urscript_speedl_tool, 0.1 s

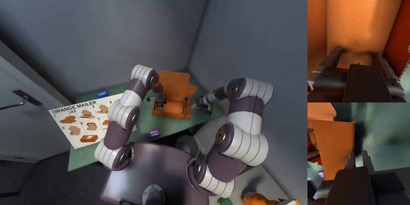R 308 661 425, -33 93 18, 94 33 8, 23. L 69 723 464, 18 98 -3, -17 0 -99, 94. Base. Head 12 54. Camera 1520, 0 81 58, 100 0 0

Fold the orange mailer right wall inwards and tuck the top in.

speedl(in_tool([0.021, -0.115, 0.018, 0.10, -0.01, 0.43]), a=5) # right
rq_move(162) # right
speedl(in_tool([0.000, 0.000, 0.000, 0.00, 0.00, 0.00]), a=5) # left
rq_move(0) # left
set_base([0.000, 0.000, 0.00])
set_head([0.00, 0.00])
